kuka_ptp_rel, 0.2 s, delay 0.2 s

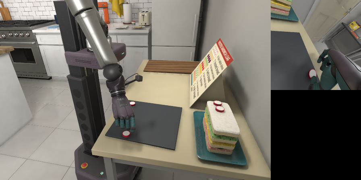R joints 67 53 24 118 23 -27 -38, 394 -312 45, 0 0 -100, 72 -69 0, 27, tips 16 18 106, 16 76 108, 6 43 74, -9 40 66, -21 39 60. Torso joints 768. Base. Camera 683 -800 522, -40 78 -47, 90 44 -4

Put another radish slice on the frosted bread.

PTP_REL {A1 -0.04, A2 -0.10, A3 -0.19, A4 0.03, A5 -0.26, A6 0.18, A7 0.58}
GRIP(26.6)
